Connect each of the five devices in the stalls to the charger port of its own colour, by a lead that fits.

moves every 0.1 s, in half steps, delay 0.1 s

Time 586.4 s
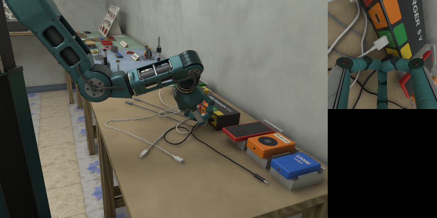C524 R537601460555582518573464442000t500491638i504503636m491505637e454559432

R520500509
hold
hold
R508498502501500498500t500522479
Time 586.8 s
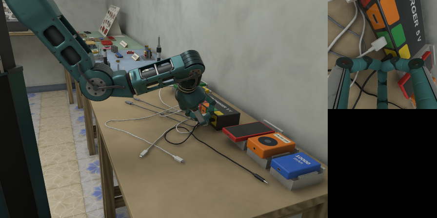C524 R537601460555582517573464442000t500491638i504503636m491505637e455559432

R500498500t500516485i483490481m521488479
R498500499501500496500t500503494i497498494m507496492
R496498499504500493500t500493498i509505500m495503498
R492496498506500487500t500492499i511506501m493504499
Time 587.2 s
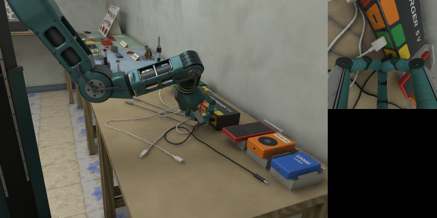C524 R538601460557580519572462441002t500489636i505503634m491505636e453560431

R489496496505500483500t500491501m492505501
R483488493506500481500m495503502
R476480490506500481500t500496501i502501501m499501501
R468472488505500483500t500499500
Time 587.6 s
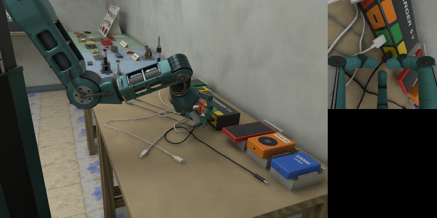C524 R535598459566572522567457440020t500481636i515509636m484509636e446564430

R462464482505502485500i501501500m499500500
R457456455507514485500t500501500
R460456429511526487500
R467462410512532489500
